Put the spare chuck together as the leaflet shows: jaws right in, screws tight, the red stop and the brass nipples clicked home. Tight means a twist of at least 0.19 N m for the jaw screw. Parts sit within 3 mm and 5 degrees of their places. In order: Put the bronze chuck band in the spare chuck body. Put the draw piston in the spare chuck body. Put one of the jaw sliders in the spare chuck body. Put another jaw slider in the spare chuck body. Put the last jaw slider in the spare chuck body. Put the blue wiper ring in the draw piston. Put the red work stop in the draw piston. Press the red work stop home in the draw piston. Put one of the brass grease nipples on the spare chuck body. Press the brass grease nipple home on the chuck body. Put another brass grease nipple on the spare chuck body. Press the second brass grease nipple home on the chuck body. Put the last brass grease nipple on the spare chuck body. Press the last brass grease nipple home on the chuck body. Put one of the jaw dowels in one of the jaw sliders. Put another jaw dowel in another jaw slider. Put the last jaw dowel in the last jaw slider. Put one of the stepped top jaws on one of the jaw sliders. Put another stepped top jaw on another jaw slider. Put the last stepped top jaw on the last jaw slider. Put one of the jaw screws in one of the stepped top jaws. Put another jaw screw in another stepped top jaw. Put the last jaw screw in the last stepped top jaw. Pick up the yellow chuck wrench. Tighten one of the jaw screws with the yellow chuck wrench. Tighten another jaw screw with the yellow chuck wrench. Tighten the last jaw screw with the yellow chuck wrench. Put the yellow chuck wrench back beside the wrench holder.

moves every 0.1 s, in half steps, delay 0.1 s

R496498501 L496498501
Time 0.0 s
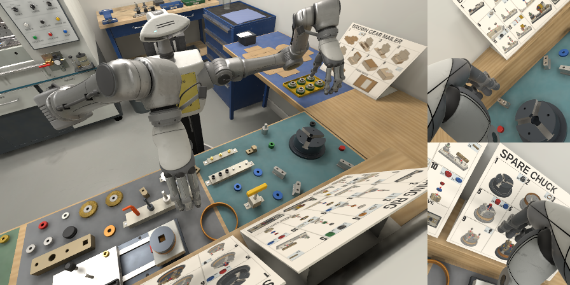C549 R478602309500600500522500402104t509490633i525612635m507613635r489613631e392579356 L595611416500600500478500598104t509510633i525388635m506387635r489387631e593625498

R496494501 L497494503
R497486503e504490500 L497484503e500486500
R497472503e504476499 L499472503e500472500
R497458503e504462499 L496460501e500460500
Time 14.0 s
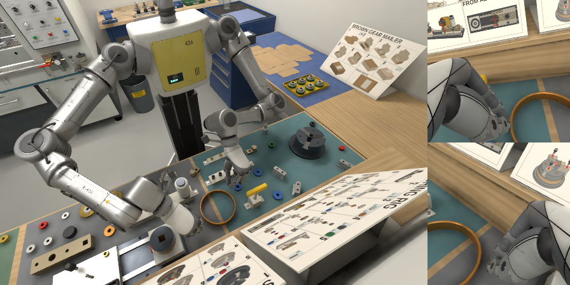C549 R475670308525594524570500429000t517543634i518555636m507547574r489544566e365606343 L504661337476594476430500572000t517458634i519445635m506453574r489455565e557645428

R501510504500498500500 L507556512
R501510504500498500500 L502536506
L501516504500498500500e501500502
L501506504
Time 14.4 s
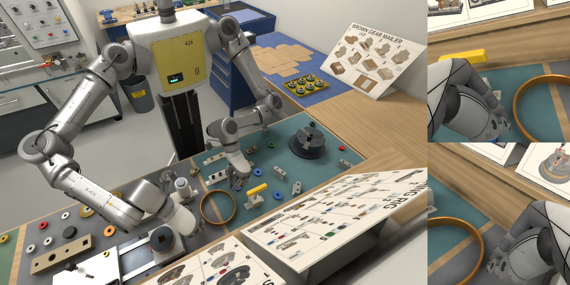C549 R476673309524594524571500430000t517542634i518555636m507547574r489544566e366608344 L507673340476594476429500570000t517458634i519445635m506453574r489455565e557651435

hold
hold
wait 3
R501506504 L499506503
R502514506 L499514503
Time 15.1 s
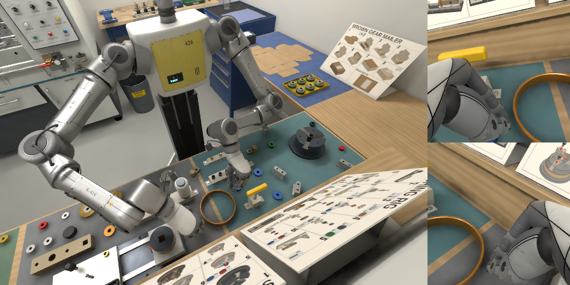C549 R476673309524594524571500430000t517542634i518555636m507547574r489544566e366608344 L507674340476594475428500570000t517458634i519445635m506453574r489455565e557650435

R503526507 L498526501
R505528507 L499528498
R508522510 L494522496
R511510513 L491512493
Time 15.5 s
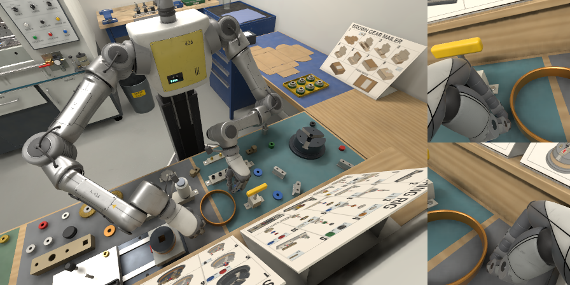C549 R476678310524594525571500430000t517542634i518555636m507547574r489544566e367611344 L506678340476594476428500570000t517458634i519445635m506453574r489455565e556652436

R512502515 L488502492
R512498515 L491498493
Rt501505498i501495498 L492498495t501494498i501505498
Rt502509497i502491497m500500499r500501499 Lt502490497i502509497m500500499r500500499
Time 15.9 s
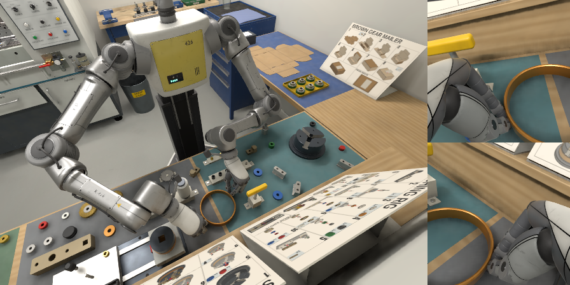C549 R478680311524594524571500430000t517542634i518556636m507547574r489544566e368612344 L505680338477594476428500570000t517458634i518445635m506453574r489455565e554652435

Rt502511496i502489496m500500497r500501497 Lt502488496i502511496m500500497r500499497
Rm500500497
R511496511i502489496m500500497r500501497 L493496498m501500497r500499497
R509488512m500501498 L493488498i502511496m501499497r500499498
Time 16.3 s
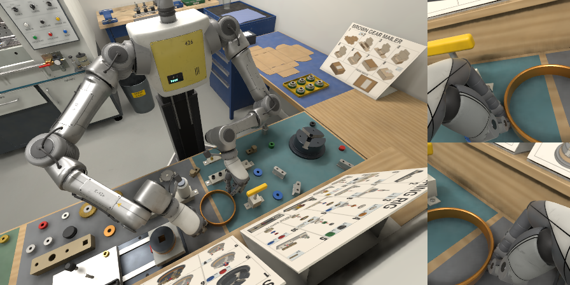C549 R478680311524594524571500430000t517543634i518555635m507547571r489545563e368612344 L505680338477594476428500569000t517457634i518445635m506453571r489455563e554652435

R509476512t501512497i502488496m500501498r500501498 L493476498t501488497i502512496
R509462512 L493460498t501488497m500499498e503482480
R509452512t501512496 L491452499t501488496r500500499
R509448512t501513496 L493448498t501489496i501510496
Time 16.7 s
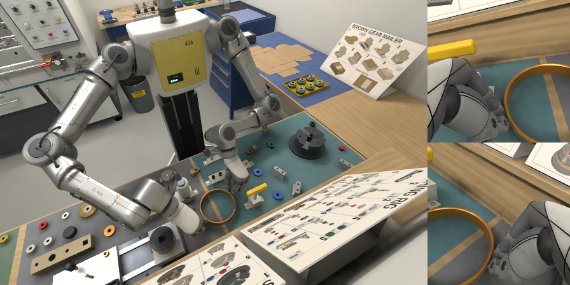C549 R478677311524594524571500430000t517543634i518555636m507548569r489546561e368610343 L505678338477594476428500569000t517457634i519445635m507452569r489454561e555651434

R508450510t501512496i502489496 L492448497t501491497i501507497m500500502r500500501
R510448509t501512496 L492446497t501487496i502512496
R508448510t501512496 L493448498t501487496m500500501r500500501
R509450512t501513496i502488496 L493448498t501487496m500500499r500500499e502478476
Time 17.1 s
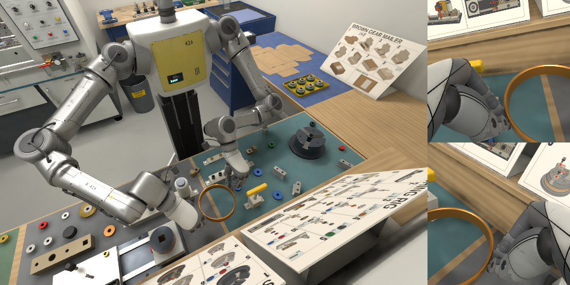C549 R478667311524594524571500430000t517543634i518555635m507548568r489546561e366605342 L505667338477594476428500570000t517457634i518445635m507452569r489454561e555648431

R509448514t501513496 L496446500t501487496
R517440517t501511496i502489496 L501440504t501487496
R526434522t500505499i500498499m500499503r500499502 L510434509t501487496m500500499
R543436533t500504499i500499500m500499506r500498505 L527436520t501488496i502511496
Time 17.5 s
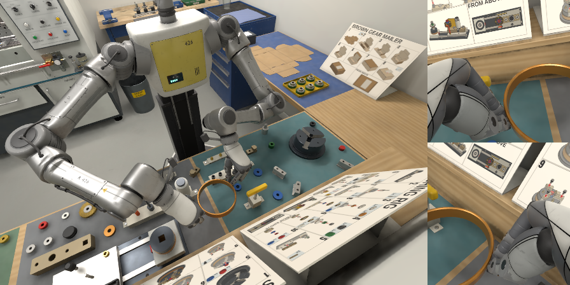C549 R478657311524594524571500430000t517543635i518554635m507548568r489546561e366599342 L505657339477594476428500570000t517456635i518445636m507452568r489454560e556645427

R558444544m500499507r500498507 L542444531t501489496e536480510
R571456552m500500506r500499506 L554456539t501489496m500500501e543484524
R575468555t502514496i502488496m500500501r500500501 L559466542t501488496e545488534
R575476557501496497500t501515495i502487495m500500497r500500497 L559476544500500500500t501487496i502512496e544494543
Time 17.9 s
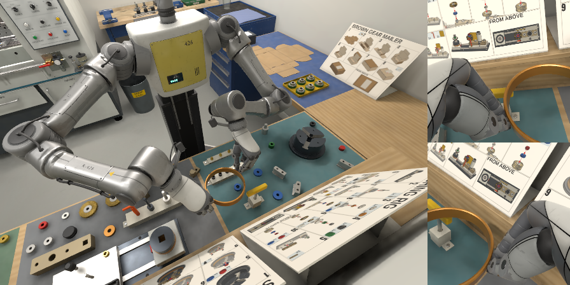C549 R485647316524594524571500430000t517543635i518556636m507547575r489544567e372595338 L512648343477594476428500570000t517456635i518445636m507452568r489454560e563641430

R576482559t501511497i501491497 L559482544t501487496m500500499e545494549
R578486558t501503499i500501500m500500499r500500499 L560488546t501490497i502510497e543496556
R578490558i500501500m500500503r500500502 L562492545499500503500t500498499i500499500m500501503r500501503e542496561
R579494560m500500504r500500504 L564494544t500495499i500502500m499501507r500502506
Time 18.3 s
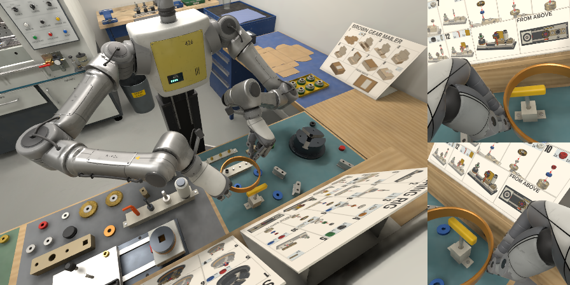C549 R501644326524594524572500431000t517543635i518555635m507547573r489544565e383595335 L527644354477594476428500569000t517457635i518446635m507452568r489454560e573640441

R577496561m500500504r500499504 L564496544t501486495i502513495m500501504r500501504
R576496559 L562498545498500501500t501486495m500499499r500500499
R576500559m500500502r500500502 L560500546t501488496i502511496m500500497
R576502559 L559502544t501486496i502512496m500500497r500499497e532488573
